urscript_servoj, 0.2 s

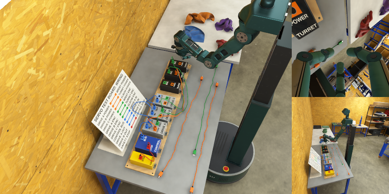R joints 14 23 89 -6 -112 115, 423 -195 172, -44 -56 -71, -49 -51 71, 32, tips 0 -24 152, 21 12 152, -21 12 152. Torso joints 806. Base. Camera 5 1258 1556, 31 -54 -78, -90 -44 -5
servoj([0.2463, 0.3990, 1.5580, -0.1080, -1.9478, 2.0003])
rq_move(200)
set_thumb([0.000, -0.024, 0.152])
set_index([0.021, 0.012, 0.152])
set_middle([-0.021, 0.012, 0.152])
set_torso([0.806])
set_base([0.000, 0.000, 0.0000])

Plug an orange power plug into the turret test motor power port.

servoj([0.2086, 0.2876, 1.6744, -0.1579, -1.9466, 1.7644])
set_base([0.000, 0.000, 0.0003])
